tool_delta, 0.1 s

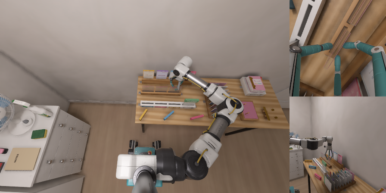R 261 947 531, 0 100 -5, 4 5 100, 28, tips 0 -20 199, 18 10 200, -18 10 200. Base. Camera 1063, 0 91 42, 100 0 0

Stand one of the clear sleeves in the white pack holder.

R500500502500500500499t500499501i501501500m499501500 B500500500
